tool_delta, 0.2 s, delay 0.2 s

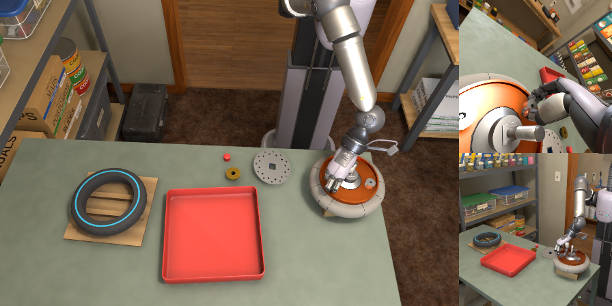R 281 863 511, 0 100 -1, -67 0 -75, 17, tips 15 24 104, 19 52 105, 5 54 105, -8 34 51. Base. Camera 984, 0 81 58, 100 0 0

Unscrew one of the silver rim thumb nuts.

R498497500501500388485t500517495i499492497m500493497r500500498 B500500500
